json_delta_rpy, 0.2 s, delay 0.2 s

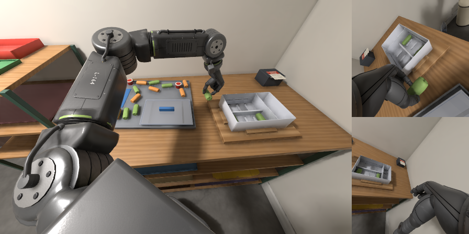R 399 -317 389, 0 0 -100, 100 0 0, 81, tips 13 -10 103, 18 89 104, 3 90 105, -11 90 102, -24 88 86. L 564 155 148, -15 33 -93, -56 75 35, 14, tips 13 -21 105, 13 -57 106, 6 -38 53, -9 -35 47, -18 -35 43. Base. Head 33 48. Camera 119 42 473, 56 36 -75, 54 -84 0

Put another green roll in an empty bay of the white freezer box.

{"right": {"position": {"x": 0.1, "y": -0.3, "z": -0.1}}, "left": {"position": {"x": 27.1, "y": -33.8, "z": -5.0}, "rotation": {"roll": 0.4, "pitch": -1.1, "yaw": -0.2}, "grip": 0.00}}
